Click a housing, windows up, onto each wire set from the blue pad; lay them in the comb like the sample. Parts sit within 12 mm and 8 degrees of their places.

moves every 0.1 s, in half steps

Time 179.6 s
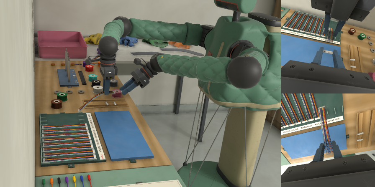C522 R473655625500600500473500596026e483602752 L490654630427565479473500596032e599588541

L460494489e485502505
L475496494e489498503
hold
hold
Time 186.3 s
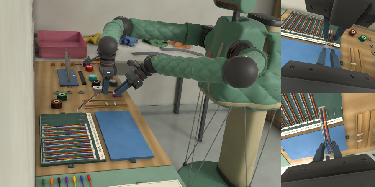C522 R472655626499600500473500596026e483601752 L484656629427565480474500597016e597589542

L516498505e500504500
Le497504501
hold
hold
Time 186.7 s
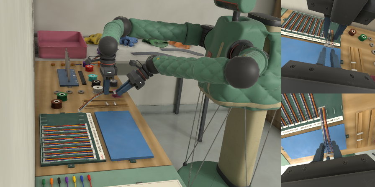C522 R473655626500600500473500596026e483601752 L486656629426565480474500597016e598589542

hold
hold
L502496504
L503496502
L503496502
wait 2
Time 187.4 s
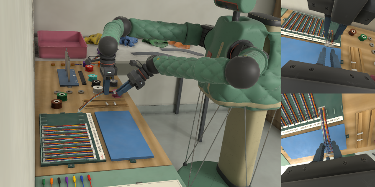C522 R473655626500600500473500596026e483601752 L486656629426565480474500597016e598589542

R471504494 L517500499499500502506
R438510485 L529502492499500502518
R417514479 L527506479
R410516475 L516510470500498500510
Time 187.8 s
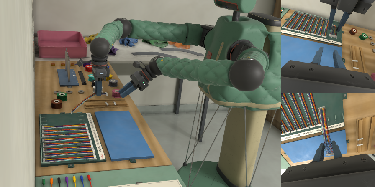C522 R462657623501600500473500596026e484603748 L490657627426564480474500597034e603591540

R404518476 L511512467e529514487
R404518476 L510510469500500500500e531510488
R408520478499498502500 L507502481
R423528480
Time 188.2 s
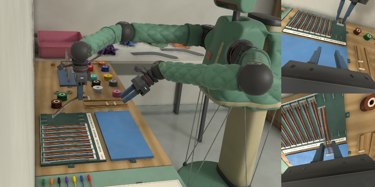C522 R443661617501600500473500596026e487606736 L492660620426564480473500596044e609593537

R457540490
R493552500
R518558509
R527556510
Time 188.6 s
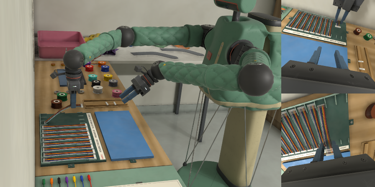C522 R438672616500600500473500596026e488611733 L492660620426564480473500596044e609593537

R525556509
R517554506
R510550504
R505542503
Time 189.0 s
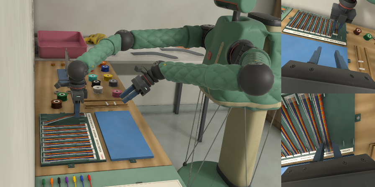C522 R442683617500600500473500596026e488617735 L492660620426564480473500596044e609593537

R502524504
hold
hold
hold
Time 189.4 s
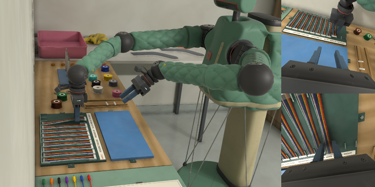C522 R442687617500600500473500596026e488619735 L492660620426564480473500596044e609593537

hold
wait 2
R504496500
hold
hold
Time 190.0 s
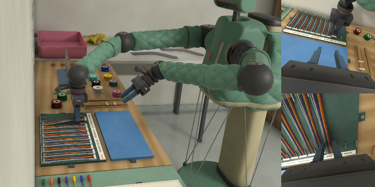C522 R442687617500600500473500596026e488619735 L492660620426564480473500596044e609593537

R501496503
hold
R501502503497500508500
R498512503495502520500
R500514504494502522500
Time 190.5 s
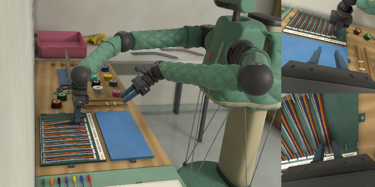C522 R442689617492600498473500596026e487619737 L492660620426564480473500596044e609593537

R501506503496500514500
R502498501498500503510
R501496503500500500506
hold
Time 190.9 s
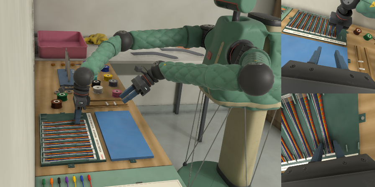C522 R442690617488599497473500596032e486619739 L492660620426564480473500596044e609593537

hold
hold
hold
hold
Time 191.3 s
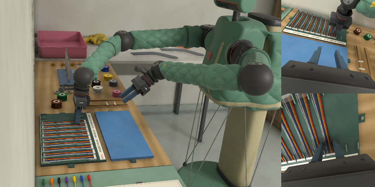C522 R442689617489599497473500596032e486619739 L492660620426564480473500596044e609593537

hold
R502466504 L499504521
R502438513 L497510543
R499432547 L496514556
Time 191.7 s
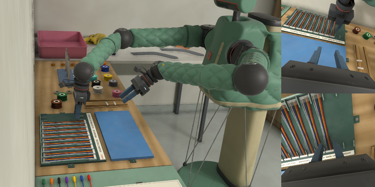C522 R442682618488599497473500596032e486616741 L491661625426564480473500596044e605593538

R500452584 L494512555e440502521
R497468608 L494514555e438500525
R498478614499498497500 L495512553
R498486617 L496514552
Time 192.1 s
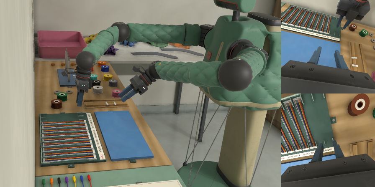C522 R441676639489599496472501596032e481611761 L490665636426564479473500596044e593592543

R498490617502498497500 L496514552
R497492623 L496514552e439508530
R498492628 L496514552e441506531
R496494639499500497500 L496514552e441508534
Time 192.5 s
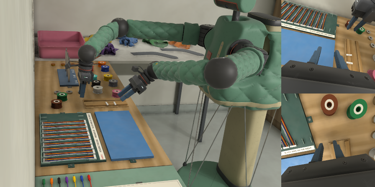C522 R440675664490599497472500596032e479610785 L489668646426564480473500596044e582593549

R497496642500500496503 L495514553e442512532
R496496639 L494514551e444512534
R497496637502498497500 L496514552
R499500638 L496516552
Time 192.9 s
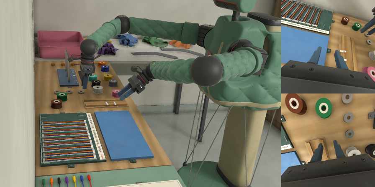C522 R439675692492600497471500596035e482610811 L488672656426564479473500596044e571595555

R498498635 L494512551
R495498641501500498500 L496514552e445514543
R497496634502498497500e535502599 L496512552e447512545
R496496639e542500599 L496514552e449514541
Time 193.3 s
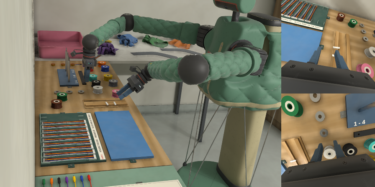C522 R438675720493600498470500595035e490610835 L486675667426564479473500596044e560597563

R497496637e546500597 L496514549e451516540
R497500637501500498500e549510592 L497516547
R498498633500500496503e550506583 L497512543
R497496634 L499506528
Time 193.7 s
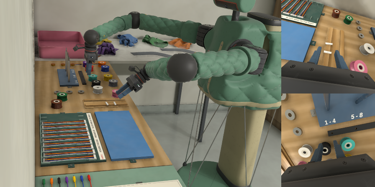C522 R437676749495600498470501595038e501610857 L485678676426564479473500596044e551600571

R498496633501498498500
R498496635
R498496635502498497500e560506570
R497496637e558500562
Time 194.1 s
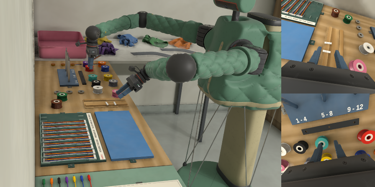C522 R436675776497600498469501595038e515611875 L485678677426564479473500596044e550600572

R497496634
R497498637503500499500
R496496636
R497496634502498497500
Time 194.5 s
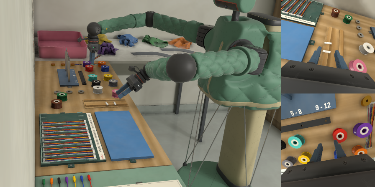C522 R435676805497600499469500595038e529611888 L485678677426564480473500596044e550600572

R498496635e552502537
R497496634e550496533
R497498634501500498500
R498506628
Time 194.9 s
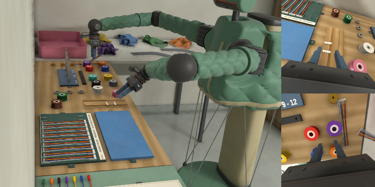C522 R434676829499600499468501595038e542611897 L485678677426564479473500596044e550600572

R498514621501500498503
R500528587
R501538552
R502528520
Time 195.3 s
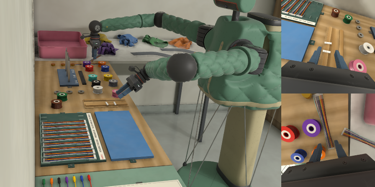C522 R433683849500600499468501595041e548613901 L485678677426564479473500596044e550600572

R501508506
R503496499502498501500
hold
hold
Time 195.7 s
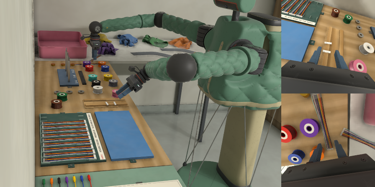C522 R433683849500600500467500594041e549613901 L485678677426564480473500596044e550600572

hold
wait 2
R502496497 L502498497
R501496494 L501498494
hold
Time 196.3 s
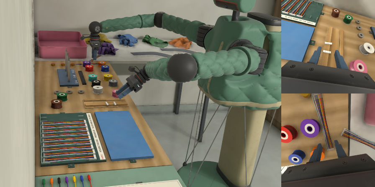C522 R433683849500600500467500594041e548613901 L485678676426564479473500596044e550600571

hold
hold
R504514500 L496516500
R506532499500502500500 L488534497500498500500
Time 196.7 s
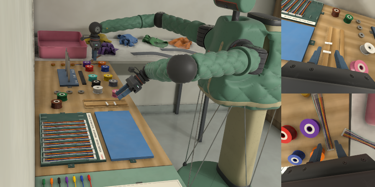C522 R433685849500600500467500594041e548613901 L484681676426564479473500596044e550601571

R506538499 L486542496e485530512
R503528499 L488532497e486520515
R504522500 L494524499
R504516500 L497518498
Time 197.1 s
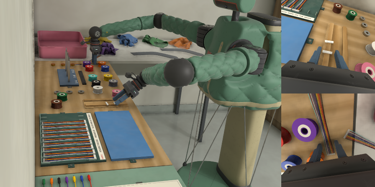C522 R434692849500600500468500595041e548615901 L481688676426564479473500596044e548606573

R503508499 L499510497
hold
hold
R501496498500500500460 L503498499500500500460
L503498499500500500460
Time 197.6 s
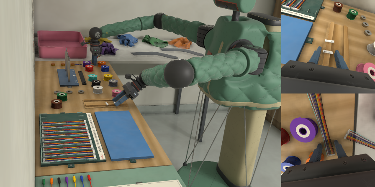C522 R434693849500600500468500595041e548615901 L481689676426564479473500596044e548607573

L503498499500500500460
L503498499500500500468
hold
hold
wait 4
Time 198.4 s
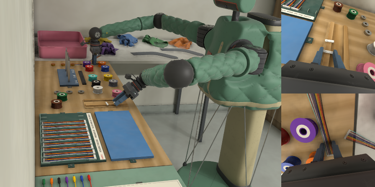C522 R434693849500600500468500595025e548615901 L481689676426564479473500596032e548607573

R503464499
R503430499
R501396498e494480499
R504380498e494478494
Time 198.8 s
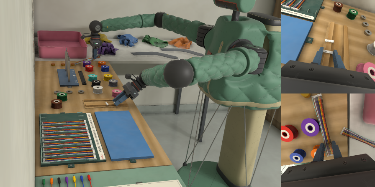C522 R434679849500600500468500595025e549613901 L481689676426564479473500596032e548607573

R503372495e488480493
R504374486e485482491
R508398453
R515426415
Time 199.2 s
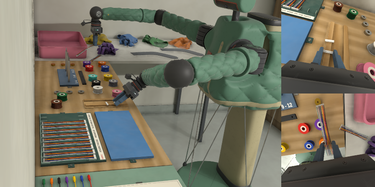C522 R435656843500600500468500595025e548609901 L481689676426564479472500596032e548607573

R521460383
R522482366
R525498360500502500500e440490460
R526498363
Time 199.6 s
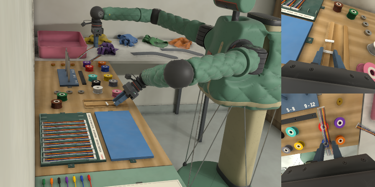C522 R438653819500600500468500595025e539607895 L481689676426564479472500596032e548607573

R525496365
R525498360
R524498362498502499500e428490441
R524498359
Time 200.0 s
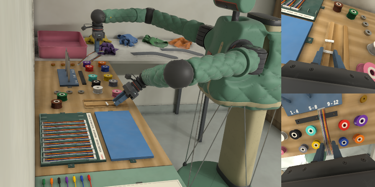C522 R444654788500600500470500595025e527605886 L481689676426564479473500596032e548607573

R523496364
R525496360 L501494498
R527498361500502500500e424492418 L501478498
R526498363e425488411 L504458498
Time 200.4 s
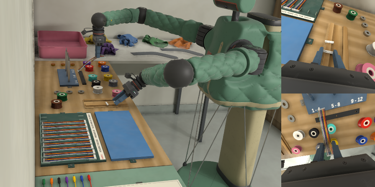C522 R448654760500600500470500596025e513603872 L481687676426564479473500596032e548606573

R524496362 L506448494
R524496362 L508448486e516472486
R525498360 L510454476e524470477
R526498363499502502500 L512460470
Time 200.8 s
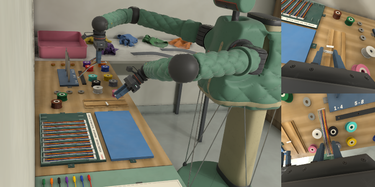C522 R452654735500600500471500596025e499601852 L482678673426564479473500596032e552599570

R525498360 L515466465
R524498362e444498378 L517466461
R523498364500502500500 L518468459
R526496363 L517468461e542484467
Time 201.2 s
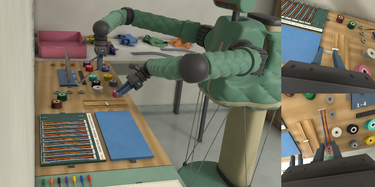C522 R457654703500600501472500596025e488599830 L486671664427564479473500596032e560596563

R525496360 L515468460e542484470
R525498365 L517470461e542486470
R525498365 L517470461e544490471
R524498367499502502500 L517468461e545490469
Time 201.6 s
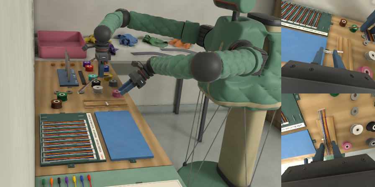C522 R462654675500600501472499596025e481598803 L489665656426564479473500596032e570592556

R524498367 L516470463e545494469
R523498364 L516466463e547492470
R523500368 L516470463e547494473
R523498375497502501500 L515470465e547496473
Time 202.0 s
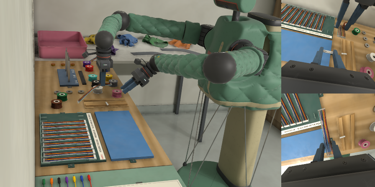C522 R467655647500600501473499596025e480598776 L492660648426564479473500596032e580589550

R517496400 L506470464e545494476
R514496428 L497468463
R507498466 L481478470
R505496489500500500500 L468482476
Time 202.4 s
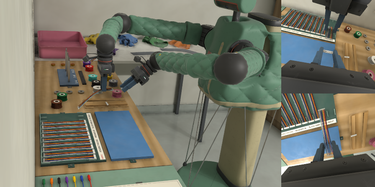C522 R469654634500600500474500597025e482598760 L490655640426564479473500596032e589588546

L458490484
L458494488e491500504
L474498493
L491496499
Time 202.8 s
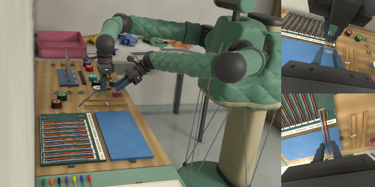C522 R469655634500600500474500597025e482598760 L483654638427564479472500596032e588587546

hold
hold
hold
hold
R500498504
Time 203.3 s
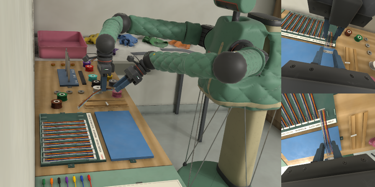C522 R469654634500600500474500597025e482598760 L483654638426564479473500596032e588587547

R500498507 L500498507
R502498508
hold
hold
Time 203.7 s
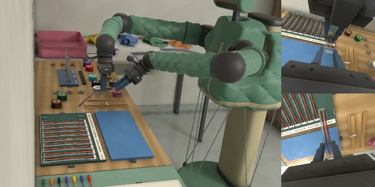C522 R469655635500600500474500597025e482598761 L483654638426564479473500596032e587587547

R501496503
hold
L498496503
L492496505
L491496504
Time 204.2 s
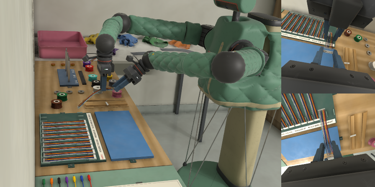C522 R469655635500600500474500597025e482598761 L482654638426564479473500596032e587587547

L493498503
L497496501
L497496501
L498496499
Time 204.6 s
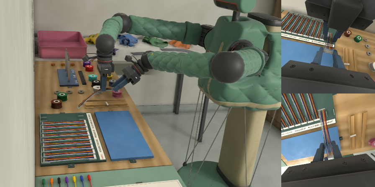C522 R469655635500600500474500597025e482598761 L480654638426564479473500596032e586587547

hold
hold
L500498500
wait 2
L501498503
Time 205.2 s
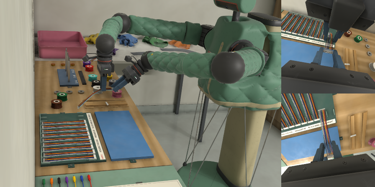C522 R469655635500600500474500597025e482598761 L480654638426564479473500596032e587587547

hold
L501498506
hold
L500496504
L501496503
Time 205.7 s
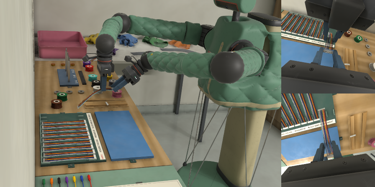C522 R469655635500600500474500597025e482598761 L480654638427564479472500596032e586587547

hold
L502496501
hold
hold
L501496503
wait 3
L502494501
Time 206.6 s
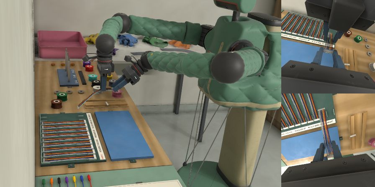C522 R469655635500600500474500597025e482598761 L480654638426564479473500596032e586587547

hold
hold
hold
L499498502
L496498502500500500510
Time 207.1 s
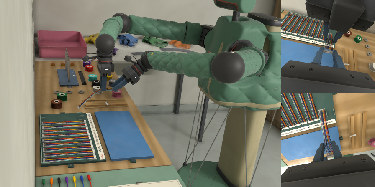C522 R469655635500600500474500597025e482598761 L480654638426564479473500596032e587587547

L497498501500500500507
L501496503
hold
hold
